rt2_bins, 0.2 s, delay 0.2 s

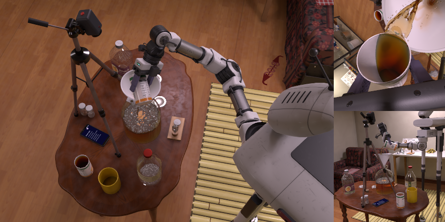R 712 183 471, -12 59 -80, -8 -81 -59, 64. Base. Camera 45 622 1639, 38 -33 -86, -65 -76 0

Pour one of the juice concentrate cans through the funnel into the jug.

0 128 128 127 130 133 128 130 128 128 128
